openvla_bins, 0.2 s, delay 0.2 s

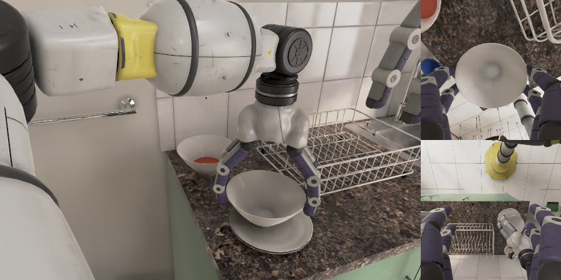R 364 -72 444, -1 89 46, -94 15 -32, 202, tips 29 -117 235, 29 116 235, -29 116 235, -29 -116 235. L 130 128 713, -1 89 46, 98 11 -19, 176, tips 29 102 236, 29 -99 235, -29 -99 235, -29 102 234. Camera 531, 1 -89 -46

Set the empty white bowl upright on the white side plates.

128 128 128 128 128 128 255 128 128 128 128 128 128 128 128 128 128 128 128 129 124 126 128 128 128 201 128 128 128 128 128 128 128 128 128 128 128 128
